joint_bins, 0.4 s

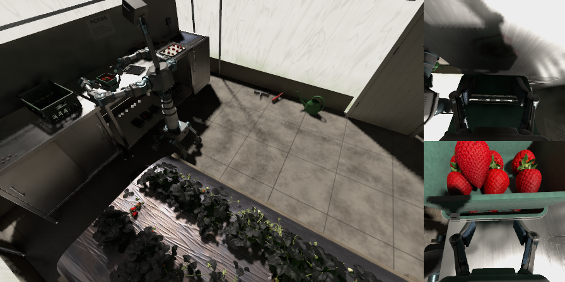R joints 105 12 -92 88 -71 47 -17, 502 183 243, 2 70 -71, 100 -3 0, 76. L joints 105 69 -92 88 135 -82 105, 506 321 244, -2 -70 -71, 100 -3 0, 76. Torso joints 249. Base. Camera -1263 1242 1360, 32 -57 -76, -87 -49 -1

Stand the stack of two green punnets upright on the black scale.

128 164 138 142 148 147 100 202 144 108 117 148 129 157 163 202 128 128 128 128
